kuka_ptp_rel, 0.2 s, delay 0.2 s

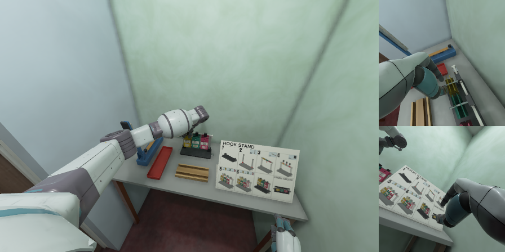R joints -23 19 -9 128 -90 -20 98, 471 -205 123, 86 -1 -51, 51 -1 86, 15, tips 21 33 153, 23 83 154, 8 54 93. L joints 73 36 -65 77 37 -110 137, 805 348 186, 23 -3 -97, 23 -97 8, 7, tips 21 -38 153, 23 -78 155, 9 -55 93. Torso joints 561. Base. Head 23 32. Camera 121 35 743, 78 33 -53, 39 -92 0

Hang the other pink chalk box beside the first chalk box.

R: PTP_REL {A1 -0.03, A2 -0.01, A3 -0.03, A4 0.04, A5 -0.05, A6 -0.02, A7 -0.01}
L: PTP_REL {A1 -0.06, A2 0.17, A3 0.10, A4 0.34, A5 0.04, A6 -0.15, A7 0.06}
L: GRIP(7.2)
